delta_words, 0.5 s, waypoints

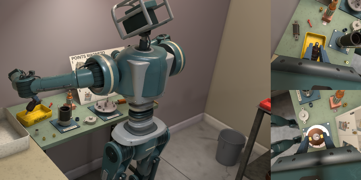R -89 904 1741, -28 93 -23, -64 0 77, 47. L -465 943 1609, 33 84 42, 78 0 -63, 22. Base. Camera 1891, 5 46 89, 99 -11 0

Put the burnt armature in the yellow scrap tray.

R right 0 close 10 L right 1 down 41 tipnear 1 tipleft 1 close 22 B500500500
